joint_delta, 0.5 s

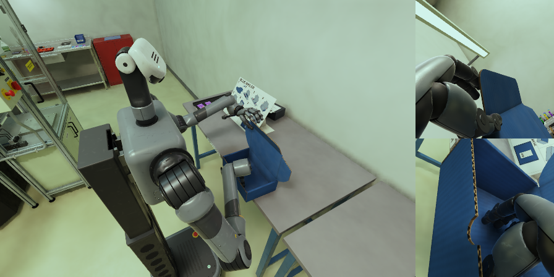R joints 15 32 -57 113 13 -56 10, 452 5 898, 15 -8 -98, 56 83 2, 96, tips 17 -13 122, 28 100 125, 6 107 124, -18 107 121. L joints 24 28 0 83 128 -82 -77, 559 106 1141, 4 -90 -42, 2 43 -90, 37, tips 23 -32 123, 27 -84 127, 6 -87 125, -17 -94 121. Torso joints 791. Base. Camera 22 -527 1737, 30 70 -64, 90 -43 -5

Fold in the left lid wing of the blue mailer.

R505499497492507492496488t500500500i499492501m500500500r500500500 L568516466460455382404516t494521500i500500498m500502500r501508500 B500500500
